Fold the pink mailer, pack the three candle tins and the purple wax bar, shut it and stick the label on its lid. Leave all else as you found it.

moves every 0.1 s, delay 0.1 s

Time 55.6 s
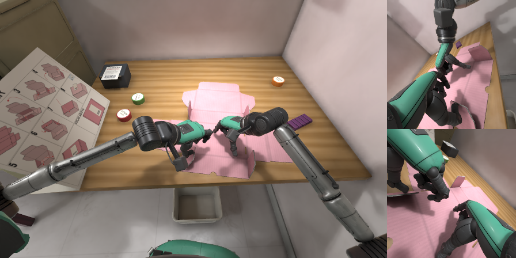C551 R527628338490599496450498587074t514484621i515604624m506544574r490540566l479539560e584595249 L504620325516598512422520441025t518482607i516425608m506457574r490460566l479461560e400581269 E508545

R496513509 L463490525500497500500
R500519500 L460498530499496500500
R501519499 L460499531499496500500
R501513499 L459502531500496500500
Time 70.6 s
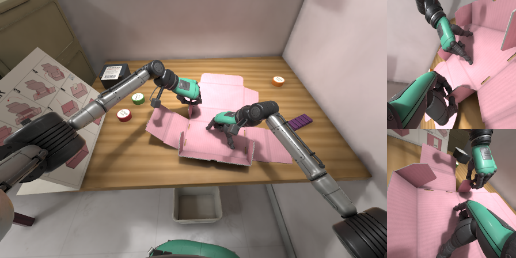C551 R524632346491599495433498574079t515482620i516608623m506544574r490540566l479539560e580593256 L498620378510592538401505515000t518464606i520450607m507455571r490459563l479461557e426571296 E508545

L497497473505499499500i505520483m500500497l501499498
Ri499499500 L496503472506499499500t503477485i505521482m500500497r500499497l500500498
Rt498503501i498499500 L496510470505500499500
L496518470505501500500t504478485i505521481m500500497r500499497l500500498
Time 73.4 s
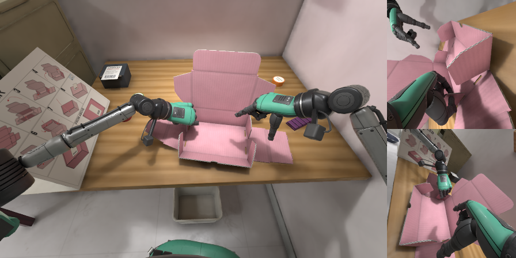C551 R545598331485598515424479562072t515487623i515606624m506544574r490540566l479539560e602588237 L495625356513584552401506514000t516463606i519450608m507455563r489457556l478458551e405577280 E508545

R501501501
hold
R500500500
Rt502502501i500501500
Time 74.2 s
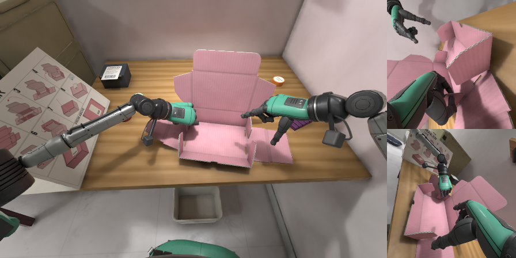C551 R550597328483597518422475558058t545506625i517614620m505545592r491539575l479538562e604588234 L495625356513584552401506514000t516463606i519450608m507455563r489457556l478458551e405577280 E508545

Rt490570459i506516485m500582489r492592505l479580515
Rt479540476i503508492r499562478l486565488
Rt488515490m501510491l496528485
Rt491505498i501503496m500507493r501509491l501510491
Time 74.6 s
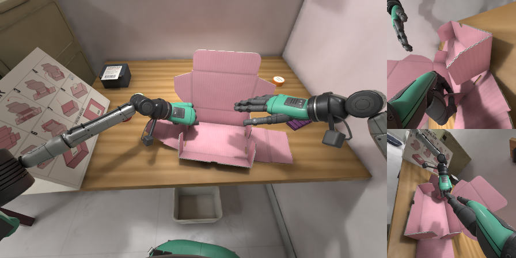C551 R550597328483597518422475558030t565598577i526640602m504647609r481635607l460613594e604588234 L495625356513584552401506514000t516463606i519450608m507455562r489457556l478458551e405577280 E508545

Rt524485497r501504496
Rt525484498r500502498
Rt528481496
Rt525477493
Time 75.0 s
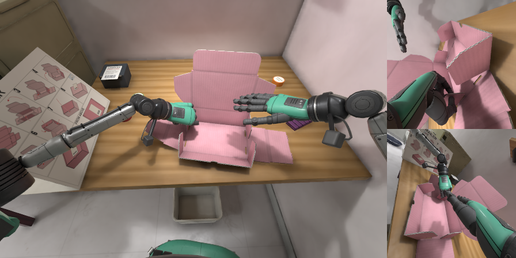C551 R550597328483597518422475558040t577591574i527640601m504654602r482645598l460623585e604588234 L495625356513584552401506514000t516463606i519450608m507455562r489457556l478458551e405577280 E508545

Rt522477493
Rt517478493
Rt514479493
Rt511480492
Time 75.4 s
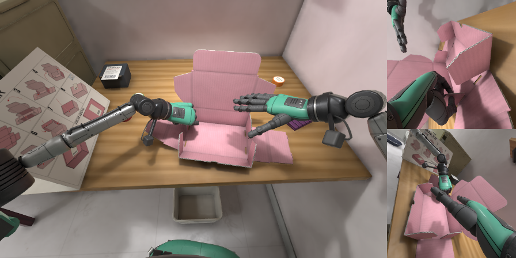C551 R550597328483597518422475558066t605565566i527640601m504654602r482645598l461623585e604588234 L495625356513584552401506514000t516463606i519450608m507455562r489457556l478458551e405577280 E508545

Rt509481492
Rt508480492
Rt506480491
Rt505479490
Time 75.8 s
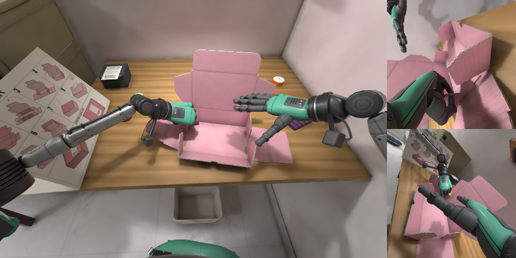C551 R550597328483597518422475558091t617541557i527640601m504654602r482645598l461623585e604588234 L495625356513584552401506514000t516463606i519450608m507455562r489457556l478458551e405577280 E508545

Rt503479490 Lt505479488i506522478
hold
hold
R500500500
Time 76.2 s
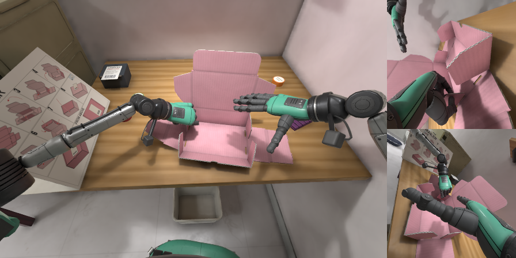C551 R550597328483597518422475558096t622516545i527640601m504654602r482645598l460623585e604588234 L495625356513584552401506514000t516463606i519450608m507455562r489457556l478458551e405577280 E508545

hold
hold
R501518494505493506500
R502537489509486513500
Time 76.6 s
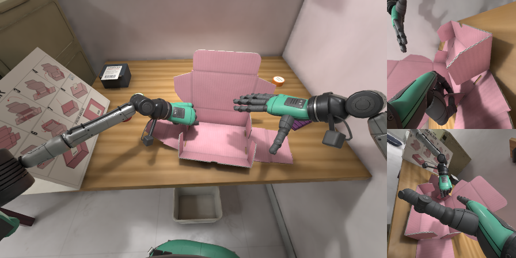C551 R550598328482597519422474557096t622513544i527640601m504654602r482645598l460623585e604588234 L495625356513584553401506514000t516463606i519450608m507455562r489457556l478458551e405577280 E508545

R503546486511483516500
R502545487511483516500e478519482
R501547490509485513500
R500545493507489510500
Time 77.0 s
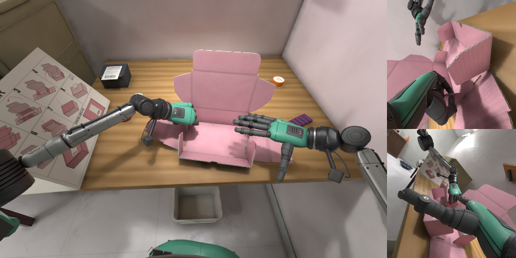C551 R550616322456586525420450532096t622513544i527640601m504654602r482645598l461623585e598594224 L495625356513584553401506514000t516463606i519450608m507455563r489457556l478458551e405577280 E508545

R500529496504494505500
hold
R500501500
hold
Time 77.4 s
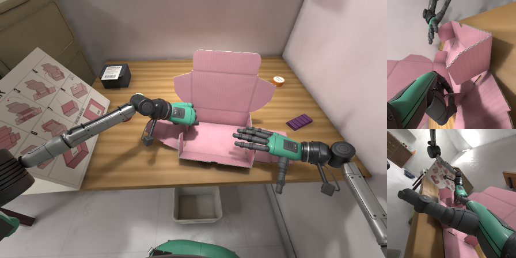C551 R550626321448582526421443523096t622513544i527640601m504654602r482645598l461623585e592598224 L495625356513584553401506514000t516463606i519450608m507455562r489457556l478458551e405577280 E508545

R500502500
R501510498
R502518498500501500500
R502517507 Lt506479489i506522477
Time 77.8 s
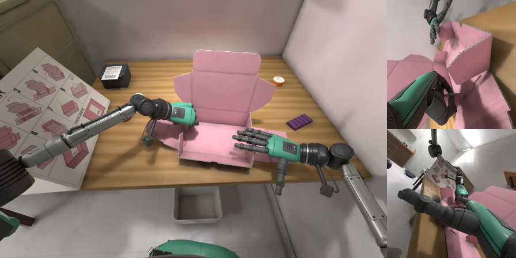C551 R550629320449582525421443523096t622513544i527640601m504654602r482645598l461623585e592598223 L495625356513584553401506514000t516463606i519450608m507455562r489457556l478458551e405577280 E508545

R503511518
R502510524
R502511524
R502513524
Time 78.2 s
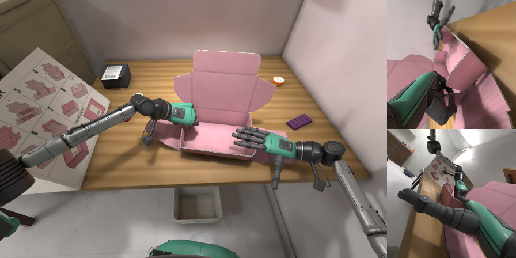C551 R551633327448581526422443523096t622513544i527641600m504654602r482645598l461623585e590599229 L495625356513584553401506514000t517464606i519450608m507455563r489457556l478458551e406577280 E508545

R502516522
R500517516
R498516509
R496516504
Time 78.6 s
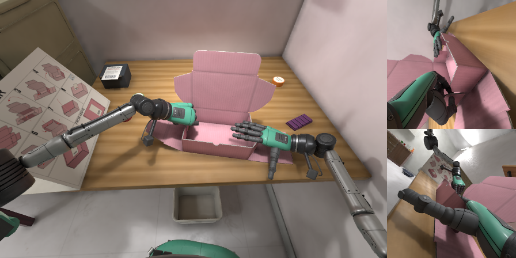C551 R552635335448581526422442523096t622513544i526642599m504654602r482645598l461624584e588598240 L495625357513584553401506514000t517464606i519450608m507455563r489457556l478458551e406577280 E508545

R495515502i500501499
hold
R498515500
hold
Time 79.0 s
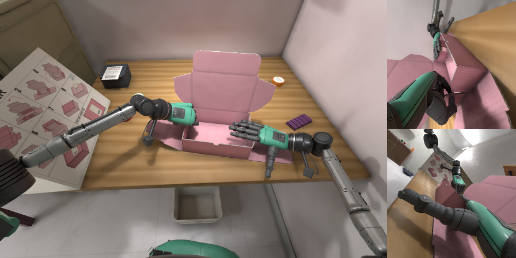C550 R550635336448581527421443523096t622513544i526644596m504654602r482645598l462625584e587598241 L496625357513584553401506515000t517463607i519450608m507455563r489457556l478458551e406577281 E508545

Rl498498502
hold
Lt503488495i503514488
L500502502t500499500i500502499
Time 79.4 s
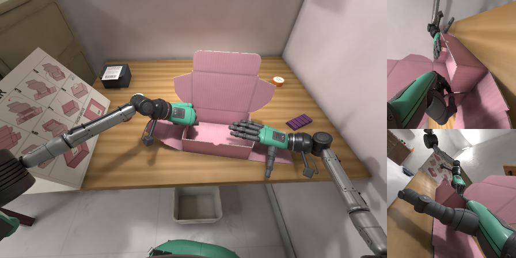C550 R550635337448581527421443523096t622513544i526645595m504654602r482645598l461624584e587598241 L496625357513584553401506514000t517463607i519450608m507455563r489457556l478458551e406577280 E508545

L499494502497498499500t500501500i500499500
L499478502493495497500t500502500i500498501
L497465500490492494500t500502499i500498500
L493461496489490493500t500503499i499497500e486485500
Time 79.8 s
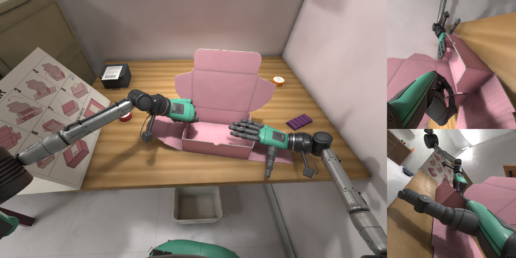C551 R550635336448581527421443523096t622513544i526645595m504654602r482645598l460624584e587598241 L495619356513587548401510509000t516465607i519448609m507455563r489457556l478458551e405576281 E508545

L488463491489490493500t500508501i498489499m500501504r500501502l500501501
L486464489488491493500t500512501i498485499m500501506r500502506l501502505
L488473490490493495500t498515501i498482500m500502507r500501505l500501504
L494486496495496497500i499487500m500500506l501502504
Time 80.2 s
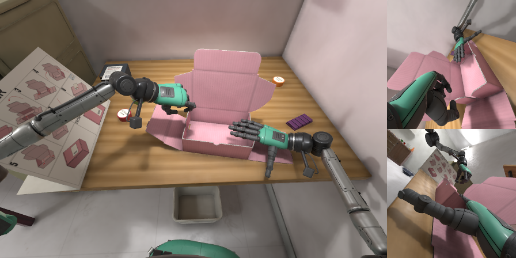C551 R550635337448581527422443523096t622513544i526645595m504654602r482645598l460624584e587598241 L491605352516592537402519495011t516473607i518438608m507456566r490458558l478459553e398570279 E508545

L499497500498499499500t500504499m499500505r500500502l501502503
Lt501499499l501501503
Lm500500502r500500502
Lr500500502
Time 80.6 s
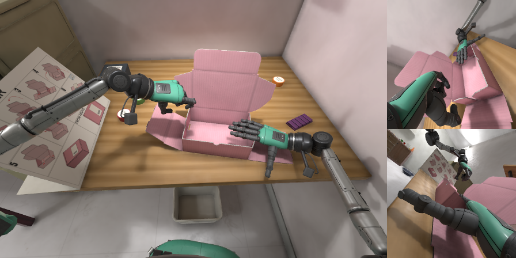C551 R550635337448581527421443523096t622513544i526645595m504654602r482645598l460624584e587598241 L489601350517593533403521491025t516481606i517425608m506457573r490459563l479461558e396568278 E508545

Lr500500502l500500502
L501501503
L501501504r500501501
hold
Lr500501501
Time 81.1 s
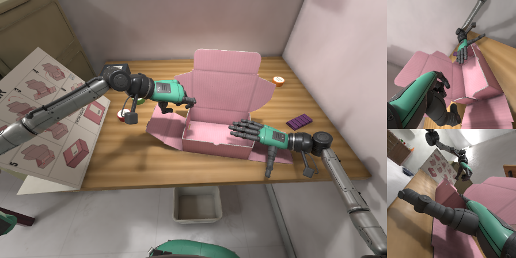C551 R550635337448581527421443523096t622513544i526645595m504654602r482645598l460624584e587598241 L489601351517593533403521491025t516481606i517425608m506457574r490459565l478461560e396568278 E508545

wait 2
Lt501501503i499498504m500500503r500500501
Lt502508512i500489513m499499518r500503509l501500502
Lt503519516i502477516m498480540r499490538l501500523
Lt499527512i504475510m498450544r497462553l498479545
Lt498522505i504486504m499441530r498435541l491445541
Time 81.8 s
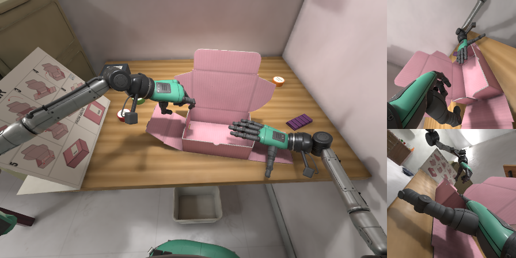C551 R550635337448581527421443523096t622513544i526645595m504654602r482645598l460624584e587598241 L489601351517593533403521491042t518490618i516411622m505454596r490463581l480463567e396568278 E508545

Lt499511500m500464511r499444516l492441519
Lt498504499i501498499m500481500r500471501l496462499
Li501497499r500489498l501485495
Lm500495499r500496499l501492496
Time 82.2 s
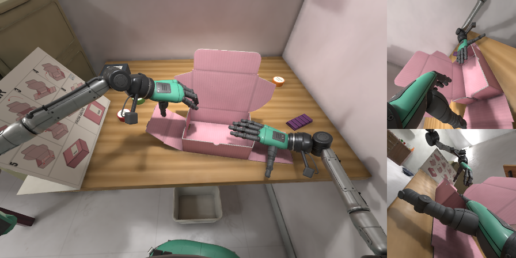C551 R550635337448581527421443523096t622513544i526645595m504654602r482645598l460624584e587598241 L489601351517593533403521491096t516511623i520398626m504399626r487397623l471404607e396568278 E508545

L497500501498499499500t500491501i500501500m500504500r500502499l500503501
L481497501492496494500t500486501i500508500m500511500r500509500l500510504
L465492501486492489500t500484501i500511500m500512500r500512500l500508504
L457490501483490486500t500486500i500508499m500512500r500512500l500505502
